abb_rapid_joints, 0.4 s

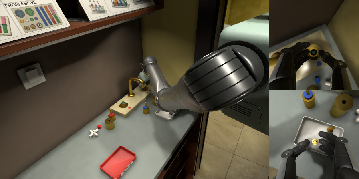R joints -5 1 -36 122 57 -86 32, 447 -35 38, 41 27 -87, 59 -81 2, 26, tips 0 -22 145, 23 21 146, 0 21 146, -23 21 146. L joints 43 -15 -27 54 1 -71 107, 743 -77 71, 48 -12 -87, -24 -97 1, 25, tips 0 22 145, 23 -21 147, 0 -21 147, -23 -21 147. Torso joints 808. Base. Camera -93 556 664, 72 -47 -51, -59 -80 -9
T_ROB_R: MoveAbsJ [-5.2,0.6,-36.5,121.8,56.7,-85.8,32.0], vmax, fine, tool0;
T_ROB_R: g_MoveTo 25.7;
T_ROB_R: Set_thumb [0.0,-22.1,144.8];
T_ROB_R: Set_index [23.0,21.0,146.3];
T_ROB_R: Set_middle [0.0,21.2,146.3];
T_ROB_R: Set_ring [-23.0,21.3,146.3];
T_ROB_L: MoveAbsJ [43.1,-15.2,-26.7,54.5,1.4,-70.6,106.5], vmax, fine, tool0;
T_ROB_L: g_MoveTo 25.1;
T_ROB_L: Set_thumb [0.0,22.0,145.1];
T_ROB_L: Set_index [23.0,-21.2,146.9];
T_ROB_L: Set_middle [0.0,-20.8,146.6];
T_ROB_L: Set_ring [-23.0,-21.3,146.6];
Set_torso [808.1];
Set_base [0.0,0.0,0.0];

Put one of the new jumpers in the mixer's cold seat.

T_ROB_R: MoveAbsJ [-5.2,0.7,-36.5,121.9,56.7,-85.8,32.1], vmax, fine, tool0;
T_ROB_R: g_MoveTo 26.0;
T_ROB_R: Set_thumb [0.0,-22.5,144.9];
T_ROB_R: Set_index [23.0,21.1,146.2];
T_ROB_R: Set_middle [0.0,21.4,146.2];
T_ROB_R: Set_ring [-23.0,21.4,146.2];
T_ROB_L: MoveAbsJ [43.0,-15.2,-26.7,54.5,1.3,-70.6,106.5], vmax, fine, tool0;
T_ROB_L: g_MoveTo 1.5;
T_ROB_L: Set_thumb [0.0,8.0,142.7];
T_ROB_L: Set_index [23.0,-21.0,147.3];
T_ROB_L: Set_middle [0.0,-9.8,143.2];
T_ROB_L: Set_ring [-23.0,-21.2,146.5];
